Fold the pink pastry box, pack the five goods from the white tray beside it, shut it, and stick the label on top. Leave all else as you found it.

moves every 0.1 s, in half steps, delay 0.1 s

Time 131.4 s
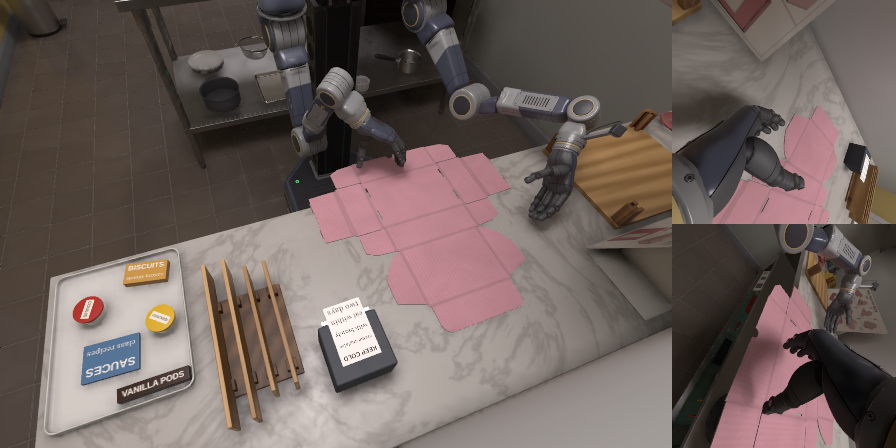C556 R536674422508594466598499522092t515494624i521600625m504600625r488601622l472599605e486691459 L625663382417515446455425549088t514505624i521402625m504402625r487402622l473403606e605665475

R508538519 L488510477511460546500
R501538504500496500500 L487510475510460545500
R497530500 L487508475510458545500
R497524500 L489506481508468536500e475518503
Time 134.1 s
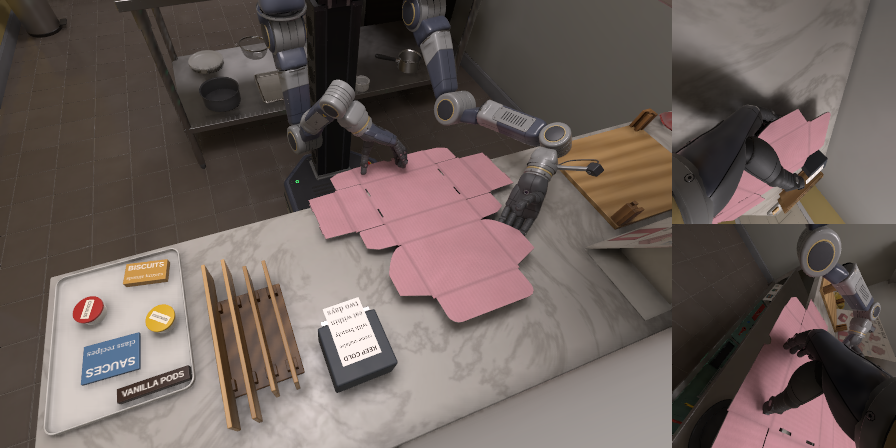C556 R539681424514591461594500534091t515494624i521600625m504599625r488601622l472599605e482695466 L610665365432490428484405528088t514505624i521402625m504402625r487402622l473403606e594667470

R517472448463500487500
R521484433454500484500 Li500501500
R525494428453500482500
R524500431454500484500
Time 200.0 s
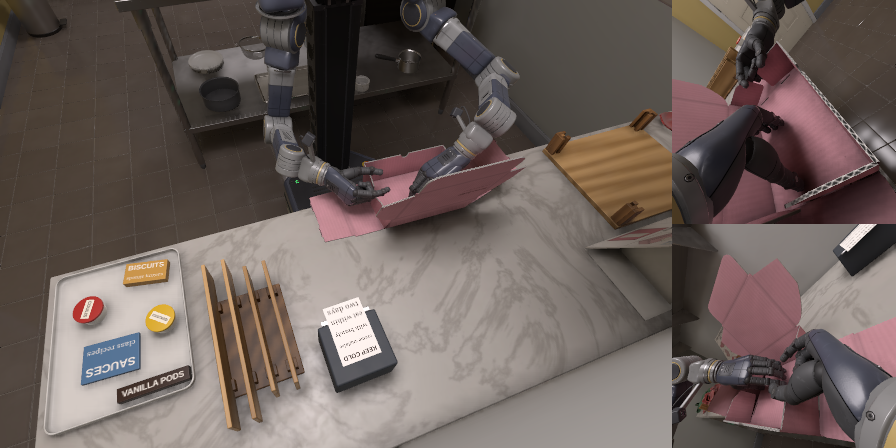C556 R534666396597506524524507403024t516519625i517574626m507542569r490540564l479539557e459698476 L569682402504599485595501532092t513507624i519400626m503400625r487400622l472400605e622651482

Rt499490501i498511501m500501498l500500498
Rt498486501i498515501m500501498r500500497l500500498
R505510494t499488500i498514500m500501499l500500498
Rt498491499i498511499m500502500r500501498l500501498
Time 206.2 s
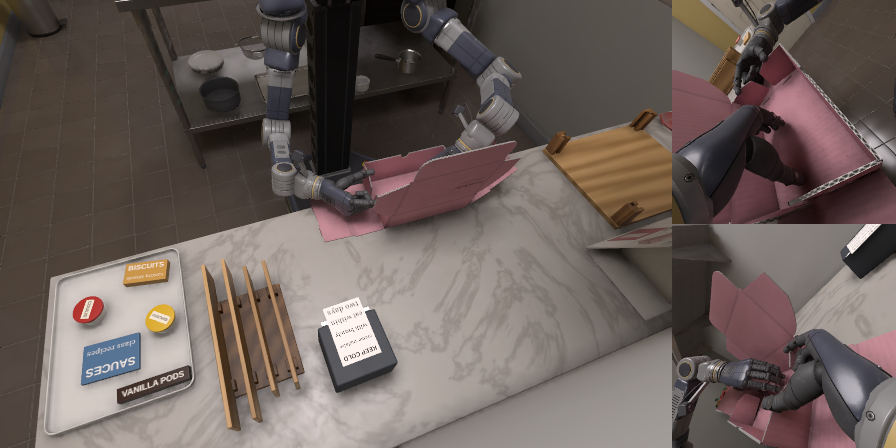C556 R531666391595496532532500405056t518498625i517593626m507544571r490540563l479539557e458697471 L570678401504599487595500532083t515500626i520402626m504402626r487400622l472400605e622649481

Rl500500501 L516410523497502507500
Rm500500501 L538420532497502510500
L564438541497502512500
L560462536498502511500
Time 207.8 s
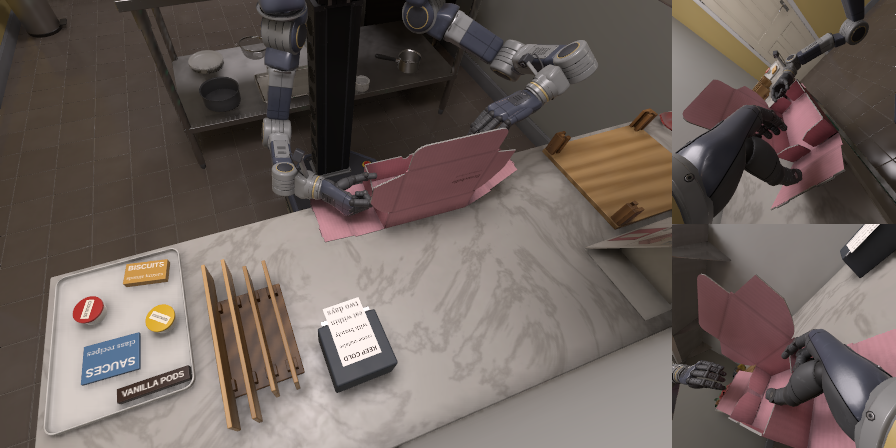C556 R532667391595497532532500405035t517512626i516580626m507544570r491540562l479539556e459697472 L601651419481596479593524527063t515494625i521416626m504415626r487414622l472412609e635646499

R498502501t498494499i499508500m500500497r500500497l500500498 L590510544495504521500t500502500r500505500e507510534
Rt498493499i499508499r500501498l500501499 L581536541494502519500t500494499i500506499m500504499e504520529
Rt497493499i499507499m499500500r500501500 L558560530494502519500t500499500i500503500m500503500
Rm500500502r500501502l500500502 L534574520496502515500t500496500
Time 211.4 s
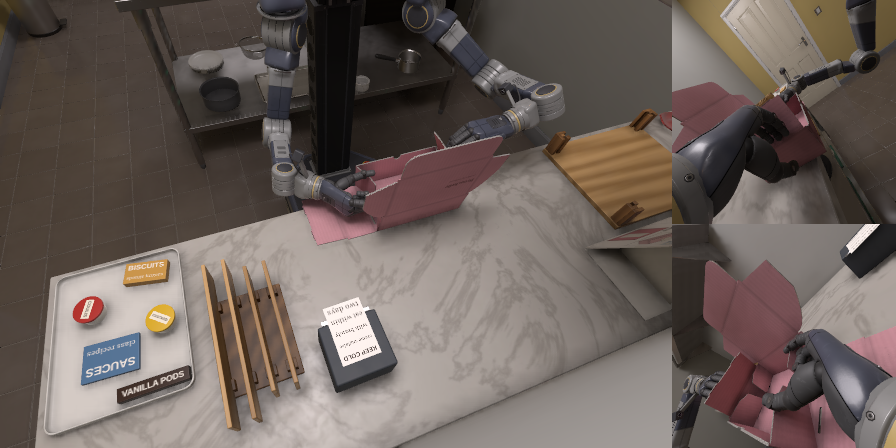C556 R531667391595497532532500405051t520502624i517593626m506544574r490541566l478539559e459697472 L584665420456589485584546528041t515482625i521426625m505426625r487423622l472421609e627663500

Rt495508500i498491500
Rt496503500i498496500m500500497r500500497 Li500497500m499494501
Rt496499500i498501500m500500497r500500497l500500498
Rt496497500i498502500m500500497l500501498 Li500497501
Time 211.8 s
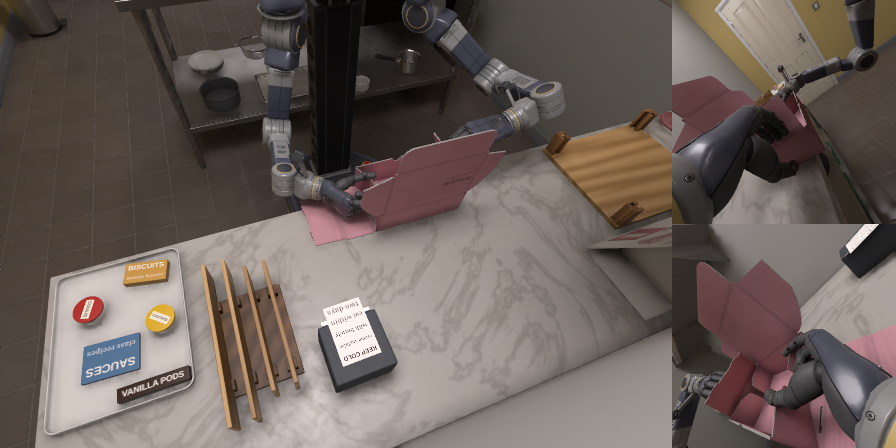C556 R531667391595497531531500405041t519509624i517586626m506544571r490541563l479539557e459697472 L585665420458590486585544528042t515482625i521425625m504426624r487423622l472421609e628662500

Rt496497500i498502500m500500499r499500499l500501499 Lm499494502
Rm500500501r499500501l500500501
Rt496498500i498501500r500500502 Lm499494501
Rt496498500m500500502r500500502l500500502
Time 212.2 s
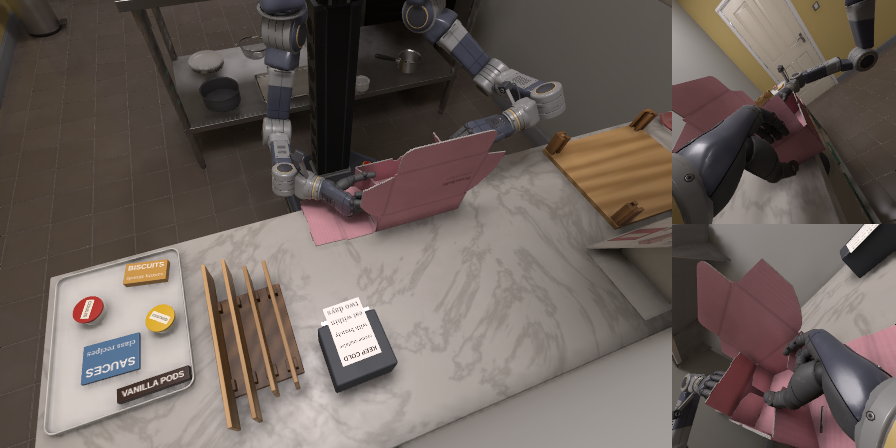C556 R532667391595497532532500405045t519506625i517588626m506544569r490541561l479540556e459697472 L585665420458590486585544528043t515482625i521424626m504424626r487423622l472421609e628662500

Rt496498500i499501499m500500502r500500502 Li500497500
hold
Ri498502499m500500502l501500501 L500492500m500496501
Rr500500501 L506480501502496499500
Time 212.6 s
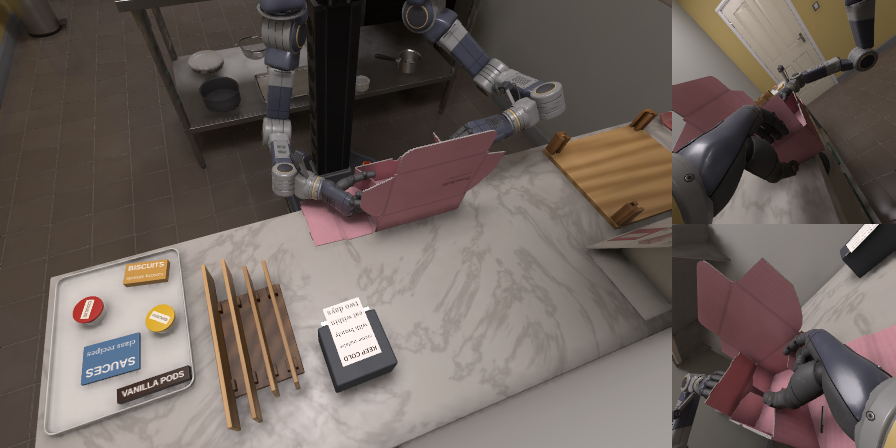C556 R532667391595497532532500405046t519505625i517588626m506544571r490541563l478540557e459697472 L585665420458590486585544528044t515482625i521423626m503423625r487423622l472421609e628662500

Rt496498500 L503468500i500501500
Rr500500501l500499501 L496462501499498498500e511478495
L483468497i500502500m501499500
L471482491
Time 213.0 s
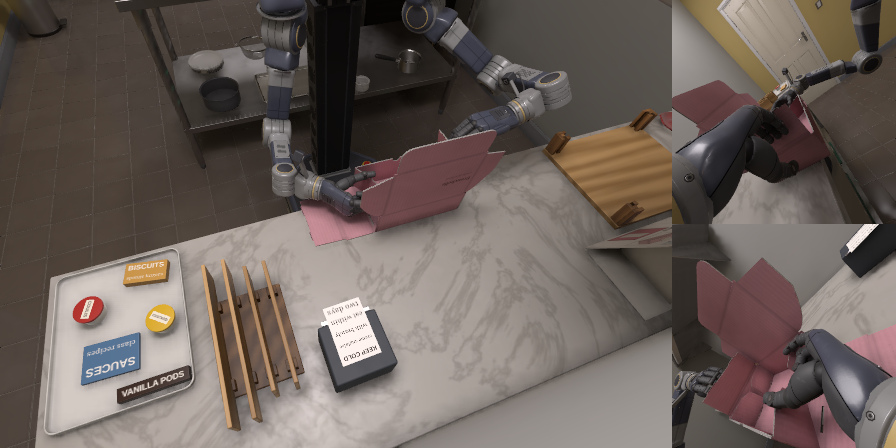C556 R531667391595497532532500405047t519505625i517589626m506544572r490540564l479539558e459697472 L585658420459590485585543530045t515482625i521423626m504421626r487423622l472421609e629659499

L463496487m501500499
Rm500500501 L462508488500500497500
L465520488502500496500
L469530490503500493500i500498500m499499500
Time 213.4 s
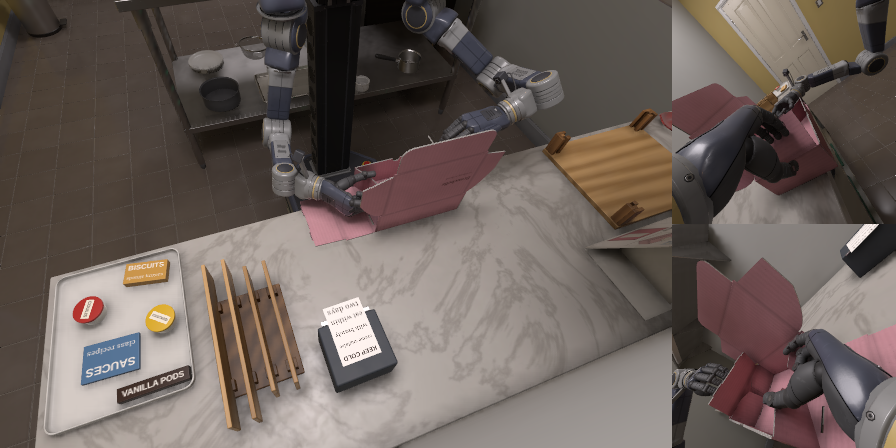C556 R532667392595497532532500405047t519504625i517589626m506544573r490540565l479539559e459697472 L578658417460591486586542530043t515482625i521426625m505423625r487423622l472421609e628659496

L475538493503500490500i500497500
L485540496503500488500m499501500e498500497
L494540499506500484500i500497500e502494499
L501538502506500481500i500497500m500501500e503492498
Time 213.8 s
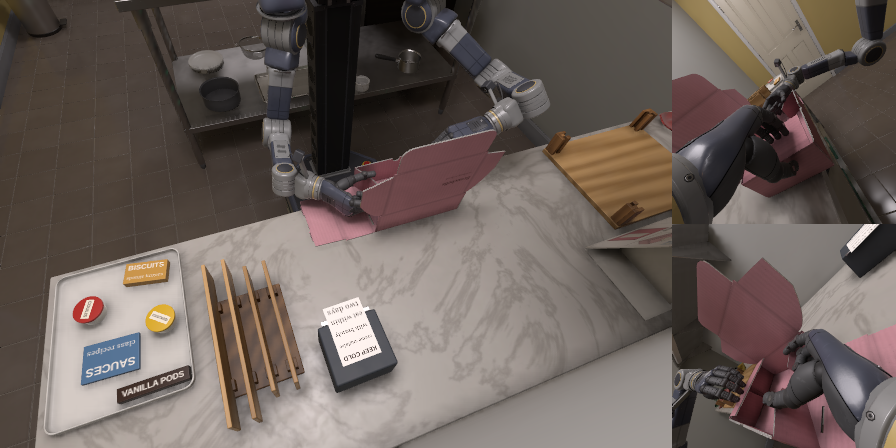C556 R532667392595497532532500405047t519504625i517589626m506544573r490540565l479539559e459697472 L574666416467594488588535531044t515482625i521424625m504422625r487423622l472421609e627660495

L504526502505500487500i500499500m501502500e503494498
Li500501500m501502500
L501504502
Lm500503501
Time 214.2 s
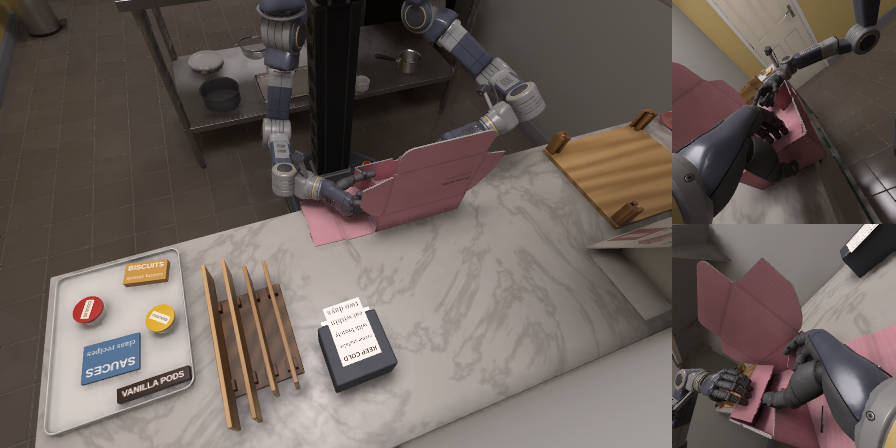C556 R531667392595497532532500405047t519504625i517589626m506544573r490540565l479539559e459697472 L575670416474596491591528532045t515482625i521422625m504422625r487423622l472421609e628658494

hold
Li500502500m500503500
L501502502500504497500t500495500i500500501m500501500r500506500l500504500
L501506502501512494500i500499500m500500499
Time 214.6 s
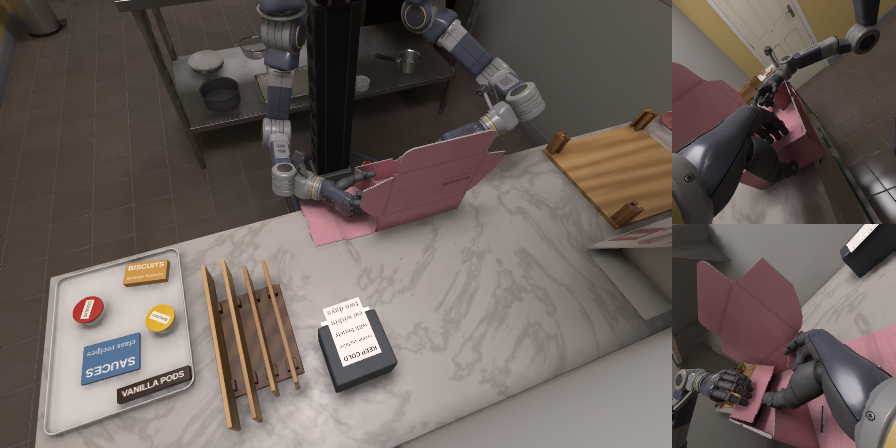C556 R531667392595497532532500405047t519504625i517589626m506544573r490540565l479539559e459697472 L575670416474596491591528531044t515482625i521424625m504423626r487423622l472421609e627658494

L501506502503516490500t500495500r500506499l500504500
L500508503505510487500t500495500r500501499l500504500
L501508504506504481500t500495500l500504500
L501508504506502478500t500495500l500505500
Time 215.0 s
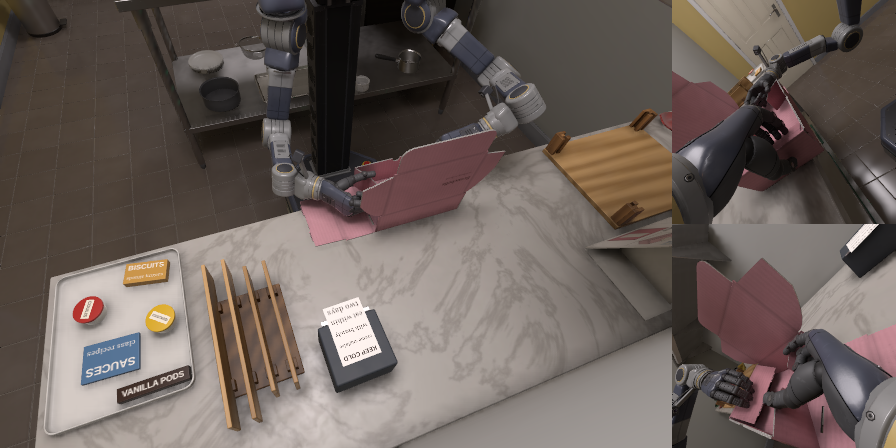C556 R531667391595497532532500405047t519504625i517589626m506544573r490540565l479539559e459697472 L575671416481598494595520525039t515476625i521422625m504423625r487428621l472427609e627655491

L498508501506500478500t500495500m500500501r500500501l500505500
L498510501506500478500t500495500l500505500
L498508501505500477500t500496500l500505500
L496506501506500478500t500496500l500506500e499468481
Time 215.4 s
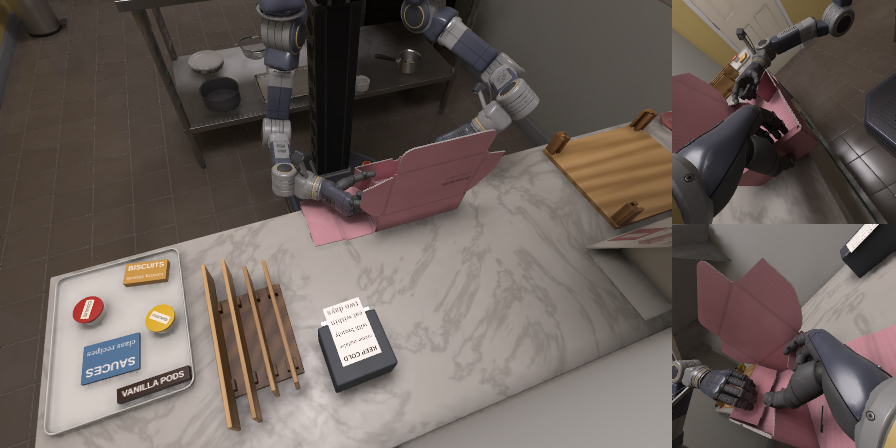C556 R531667392595497532532500405047t519504625i517589626m506544573r490540565l479539559e459697472 L576673417497600499597503525033t515470625i521422625m504422626r487427622l472433609e627651488

L498504501506500481500t500496500r500500499l500506500
L500502500505500487500t500496500l500506500
L501502502501500494500t500494498i500504500m500503499r500502499l500489500
L507502503497500510500r500501500l500487500
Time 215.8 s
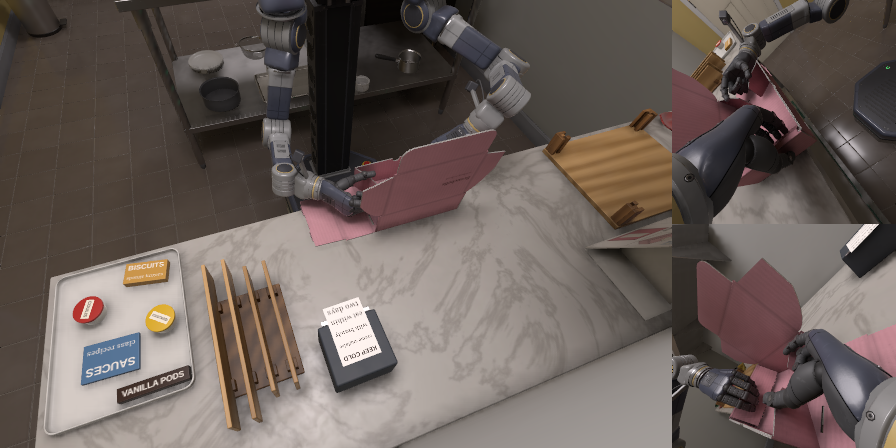C556 R531667392595497532532500405047t519504625i517589626m506544573r490540565l479539559e459697472 L576674417509600502597491524030t515467625i521422625m504422626r487427621l472439610e627645484

L511500505494500522500t500493497i500506499m500505499l500490499
L511498505493498527500i500506499
L511498505494500526500t501495498i500507499r501502500
L510498503494500522500t501495498m500503499
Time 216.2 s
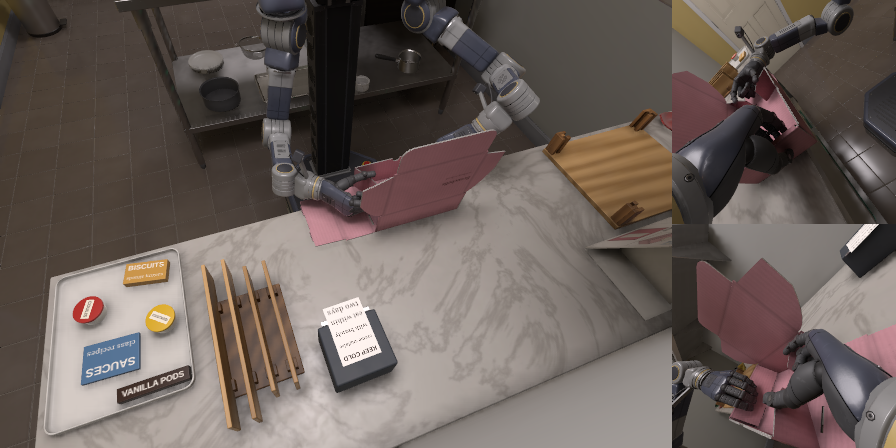C556 R531667391595497532532500405047t519504625i517589626m506544573r490540565l479539559e459697472 L577674417493600498597507525023t515462623i521424625m504425625r487427621l472427609e628650489

L510498503494500516500t501495498i500506499m500503499r500503499
L508498504498500511500t500495499i500506499m500504499r500503499
L508498504500500507500t500495499i500507499r500504499
L508498504499500506500t500495499i500507499
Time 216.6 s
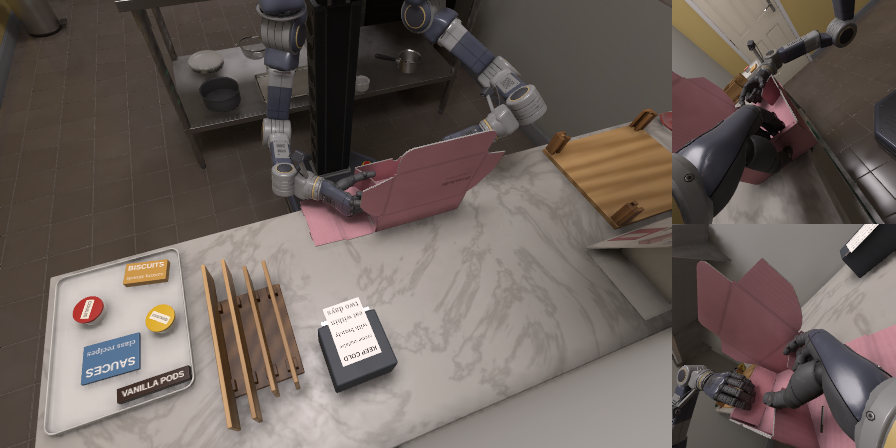C556 R531667391595497532532500405047t519504625i517589626m506544573r490540565l479539559e459697472 L578674417482598495595519524018t516459622i521426625m504427625r488429621l472427609e628656492

L505496504497500507500t501495498i499508499m500503499l500501500
Lt501494498i499508499m501504499r500504499
Lt501493497i500509498
Lt501492497i500509498m500504499l500501500
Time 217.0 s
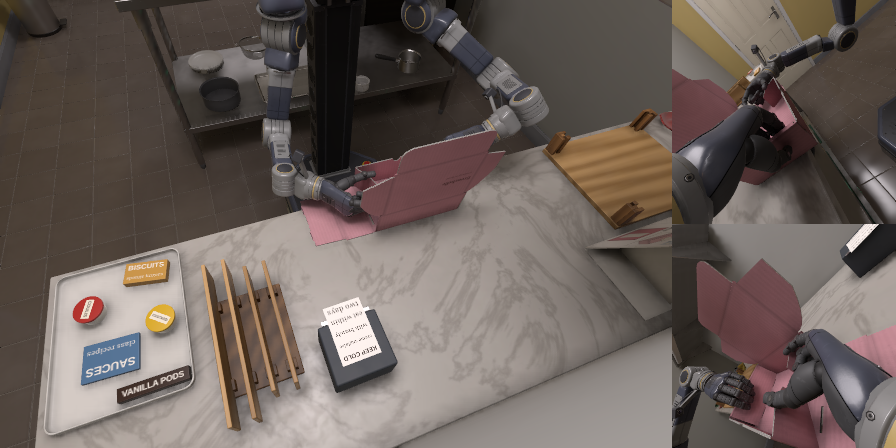C556 R531667391595497532532500405047t519504625i517589626m506544573r490540565l479539559e459697472 L578673418478597494595522524015t515458622i521427625m504428624r487430621l472428609e627657493

Lt501491497i500509498r500504499
Lt501490496i500510498m500504499l500502500
Lt501489496
L500498500500500497500t502488495i500511497m500505499
L497498500t502487494i499512497m500505499r501504499
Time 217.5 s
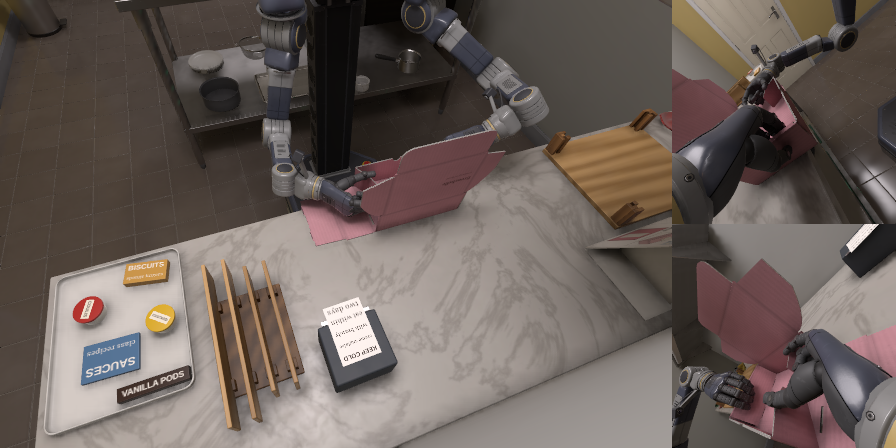C556 R531667391595497532532500405047t519504625i517589626m506544573r490540565l479539559e459697472 L578673418478597494595522524014t515457622i521428625m504429624r487431621l472429609e627657493

L494496499500500497500t502485494
L492498499t502484493i499512497m500505499r500504499
L492498499t502482493i500512497r500504499
L492498499499500506500t502480491i500513497m500505499l500501500
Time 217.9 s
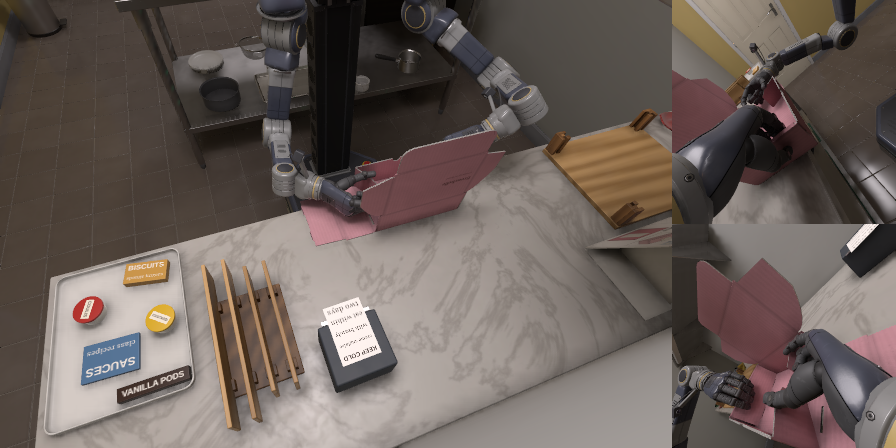C556 R532667392595497532532500405047t519504625i517589626m506544573r490540565l479539559e459697472 L578673417480598495595520524013t516458622i521430624m504430624r488432621l472430609e627656492

L493498497499500508500t502479491r500504499e501502504
L497498500499498508500t502477489i500514496m501506498l500502500
Rt496500499 L498498501497498510500
Ri498500500 L498498501497500510500i500515496
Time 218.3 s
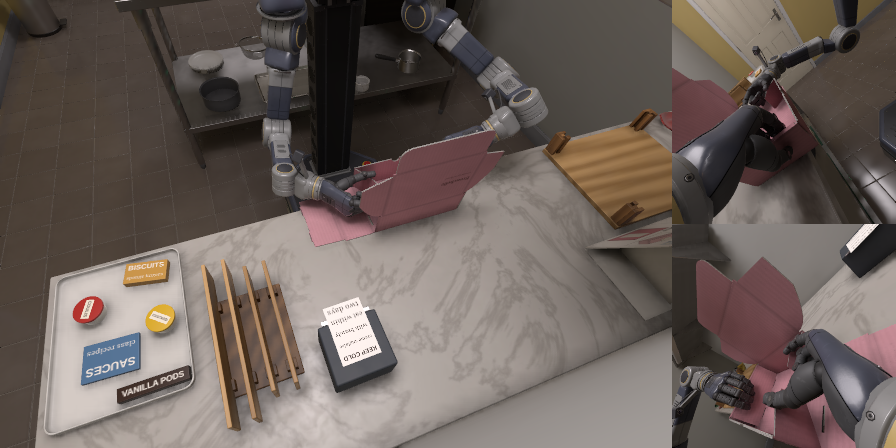C556 R531667391595497532532500405048t519504625i517590626m506544573r490540565l479539559e459697472 L577673417476597494594524524013t516458623i521430625m504431625r487433621l473431609e627657493

Rm500500499 L497498500497500510500m500506498r501505499
L497496500497500510500t502478490
hold
hold
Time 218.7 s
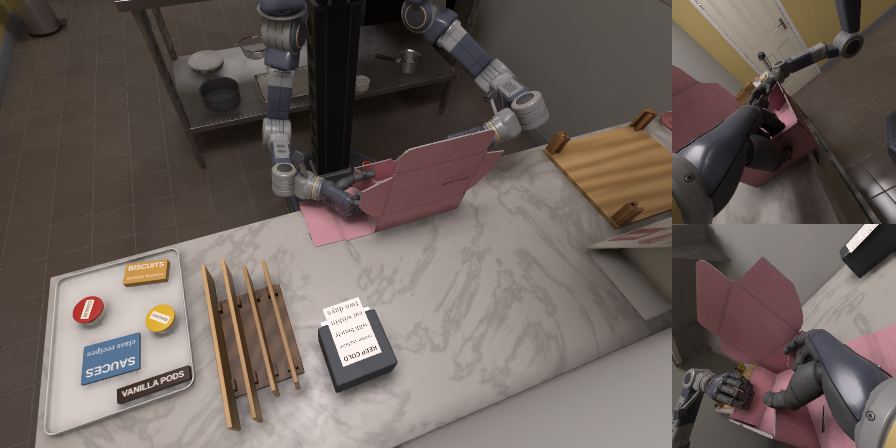C556 R531667391595497532532500405047t519505624i517590626m506544573r490540565l479539559e459697472 L577673417470595492592531524013t516458623i522430625m504431625r488433621l473432609e627660494

Rt496498500
Rm500500501
L497498500500500500500t501483493i499511497m500504499r500504499
L493498497501500494500t500494498i500504499m500501500r500501500
L489498498502498486500t500501500i500499500m500499500r500499500l500499500
L485498496503498483500t500502500i500498500m500498500r500497500l500497500
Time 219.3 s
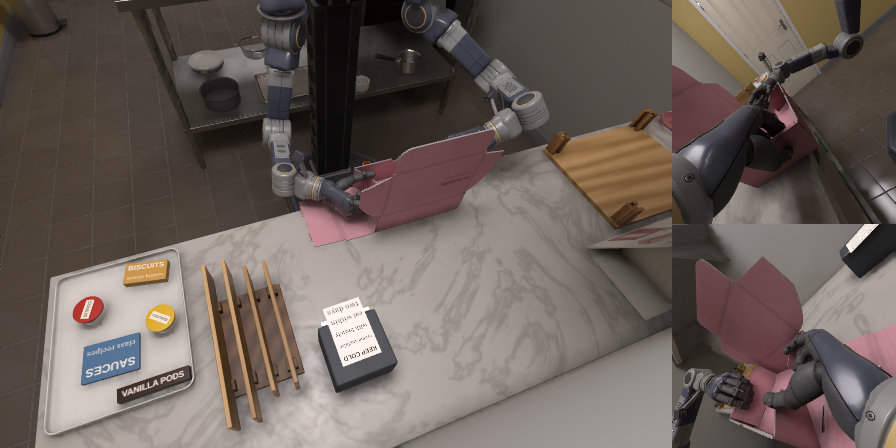C556 R531667391595497532532500405048t519504625i517590626m506544573r490540565l479539559e459697472 L577673417471596493593530524013t516459623i521430625m504431625r488433621l473432609e627659494

L483500497504500482500t500502500i500496500m500496500r500496500l500496500
L485504496506500481500t500501499i500496500m500496500r500495500l500495500
L485508496504500482500t499512499i500493500m500492500r500495500l500495500
L485510496504500482500t499515499i500493500m500493500r500498500
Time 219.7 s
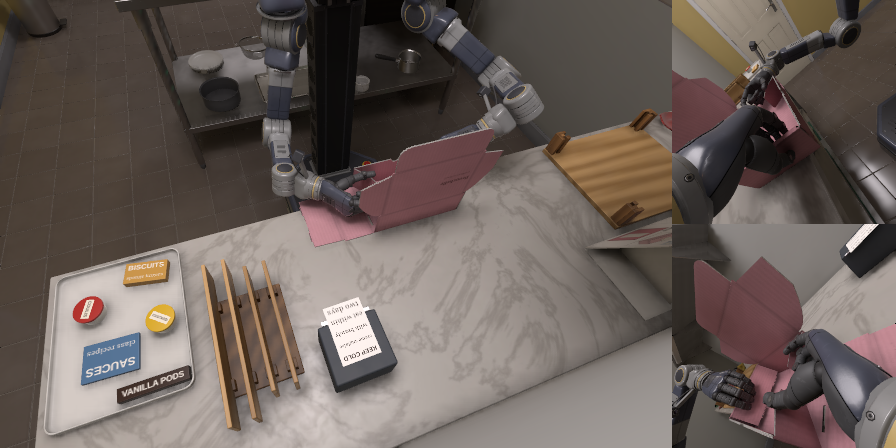C556 R531667391595497532532500405048t519504625i516590626m506544573r490540565l479539559e459697472 L575673416484599496595516525025t516467624i522426625m504427625r488429621l473428609e627654490

L486510498504500482500t498515499i499494500m500494500
L489510498506500484500t499509500i499496500m500499500
R500504503 L492510499504500485500t500501501i499499501m500502501
L493510500502500486500t500497501i500503500m500505500
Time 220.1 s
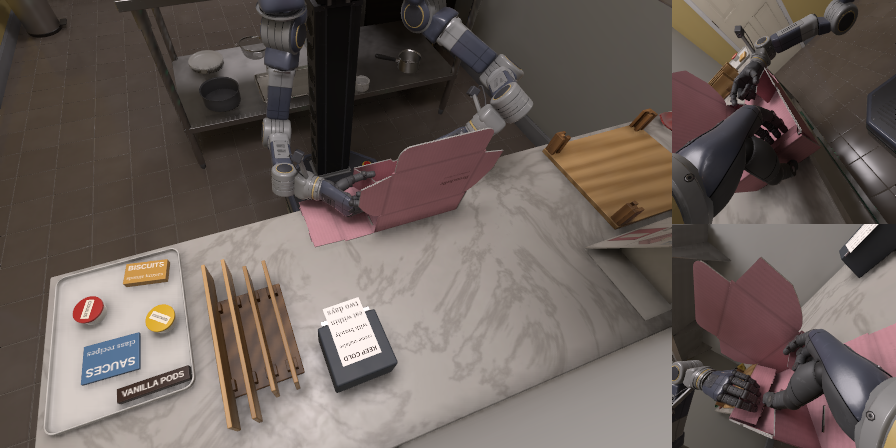C556 R531667391595497532532500405048t519504625i517589626m506544573r490540565l479539559e459697472 L573675416497600499597503525049t515483623i521418625m504420625r488426621l473425609e626651486

L496506501503500488500i500506500r500501501e499480488
L497504500i500507500m500504500
L498502501500500497500m500499500
Lt500497500i500501500m500501500r500501500l500501500
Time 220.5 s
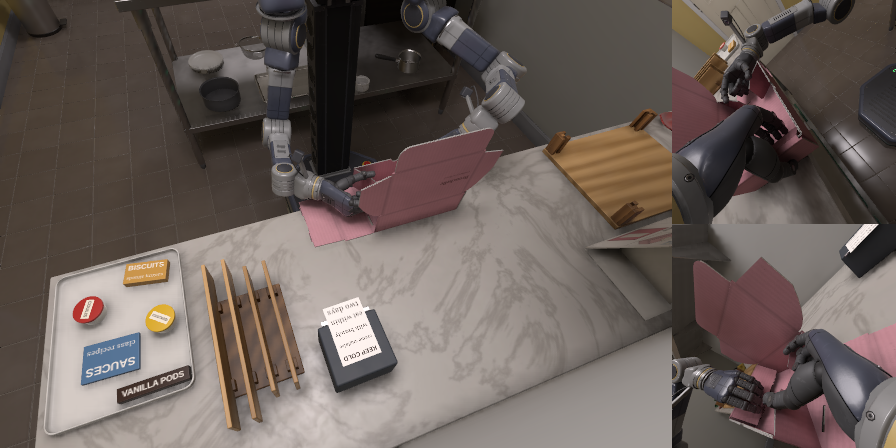C556 R531667391595497532532500405048t519504625i516589626m506544573r490540565l479539559e459697472 L572677415505600501597495525043t515481624i521422625m504424625r488427622l473425609e626647484

Lt501486497i500505499m500503499
Lt502476494i500511498m500506499
L501498502500500503500t503469490i500516497m500508498
L501498502499500506500
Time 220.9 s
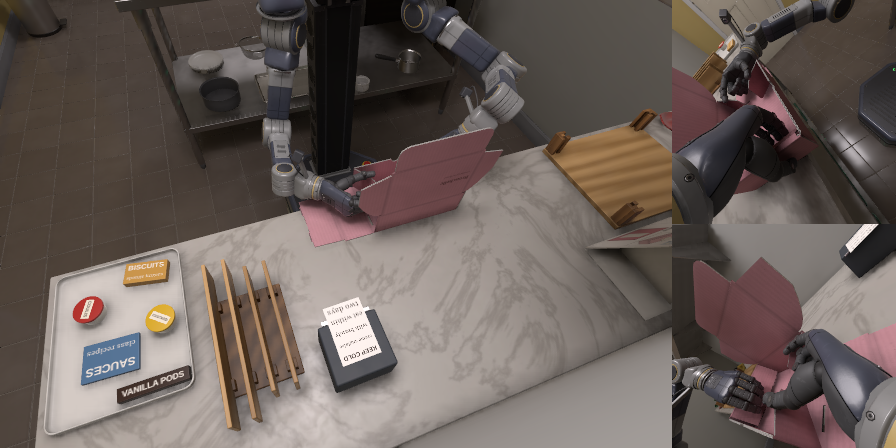C556 R531667391595497532532500405048t519504625i516590626m506544573r490540565l479539559e459697472 L573677416506600501597494525034t515476624i521426625m504427625r488428622l473425609e626647484

L501498502497500507500t501476492i500514497m500508499r500505500l500505500
L504498502497500507500i500516496m500507499r500506500l500506500
L504496502497500510500i499517496m500507499l500506500
L505496504497500510500t501478491i499518495m500508498r500505500l500505500
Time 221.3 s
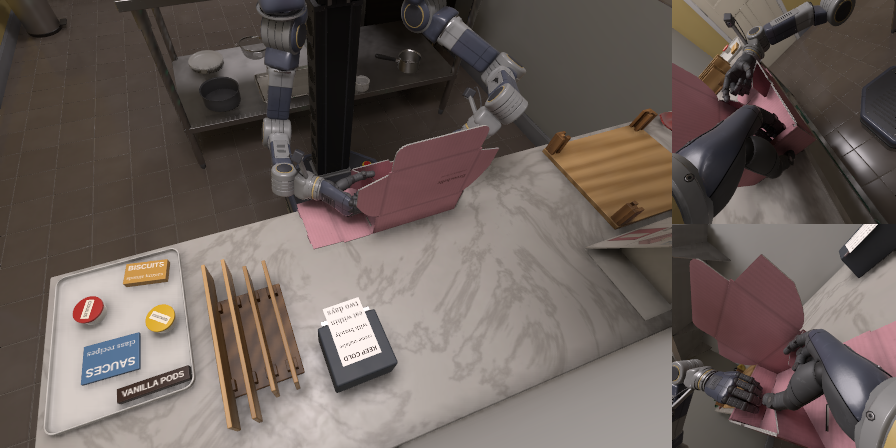C556 R531667391595497532532500405050t519503625i516591626m506544573r490540565l479539559e459697472 L573677416502600500597498526020t517466622i521431625m504432624r488430622l473428609e626649486

L508498504497500510500t501478491m500509497
L508498504499502508500t501478491i500519494m501510497r500506498l500503500
L508498504499500508500i500519494r500506498
L507498503497500510500
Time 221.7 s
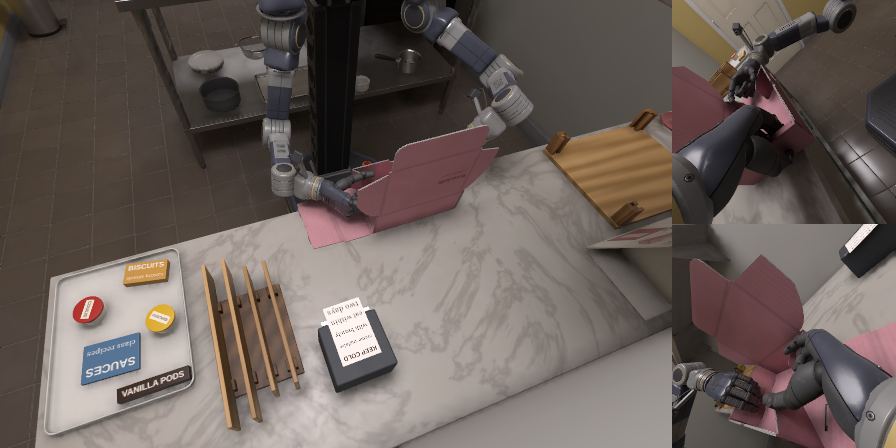C556 R531667391595497532532500405049t519503625i516590626m506544573r490540565l479539559e459697472 L574677416494600498597506525015t516463622i521433625m504434624r488435622l473434609e627652488

L505498504497500510500t501480492i499518494m500509497l500502500
L504498502499500508500
L501496502499500508500t501484494m500505499r500502500l500503500
L501496502497500510500i499515495m500506499
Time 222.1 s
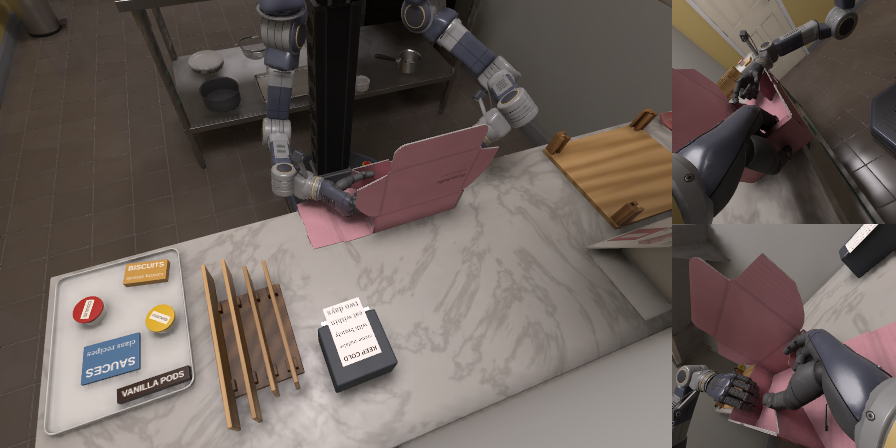C556 R531667391595497532532500405049t519503625i516590626m506544573r490540565l479539559e459697472 L576677416488599497596513525004t516458620i521438624m504439623r488440621l473436609e627655491

L501498502497500507500t501483493m500507498r500502499
L500498503498500504500i499517494m500508497r500503499l500502500
L500498503500500503500
hold
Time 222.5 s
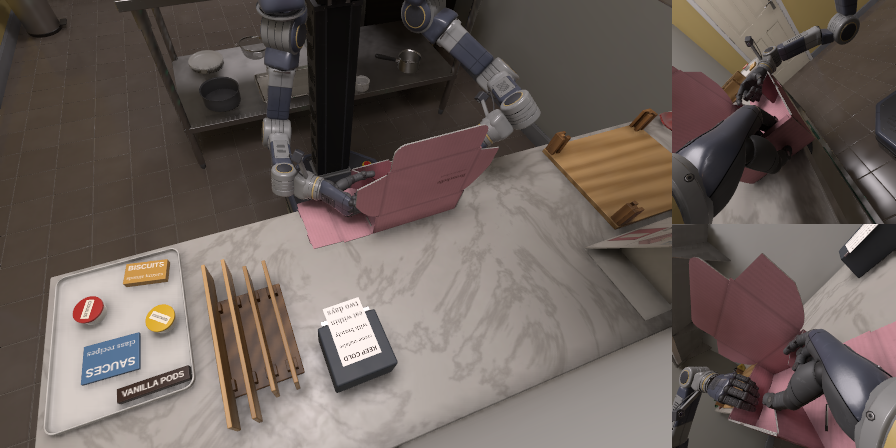C556 R531667391595497532532500405049t519503625i516590626m506544573r490540565l479539559e459697472 L576677417483598495595518525004t515458621i520439624m504440624r487440621l473439609e627657492

Lt501481492m501508497r501503499l500502500
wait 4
L501496502m500509496
hold
hold
